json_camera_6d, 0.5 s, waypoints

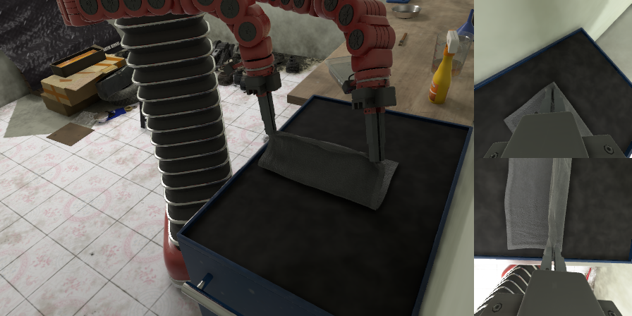R 82 -73 841, 21 87 44, -58 47 -66, 4. L 289 -5 714, 9 99 8, -92 11 -36, 4. Camera 1533, -10 -78 -61
{"right": {"position": [0.082, -0.073, 0.841], "rotation": [0.785, 0.119, -0.609, -0.584, 0.470, -0.662], "gripper": 0.004}, "left": {"position": [0.289, -0.005, 0.714], "rotation": [0.371, 0.045, -0.928, -0.924, 0.114, -0.364], "gripper": 0.004}}

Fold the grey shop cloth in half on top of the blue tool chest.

{"right": {"position": [0.139, -0.075, 0.931], "rotation": [0.786, 0.108, -0.609, -0.590, 0.425, -0.686], "gripper": 0.005}, "left": {"position": [0.348, -0.006, 0.803], "rotation": [0.416, 0.102, -0.904, -0.907, -0.025, -0.420], "gripper": 0.005}}
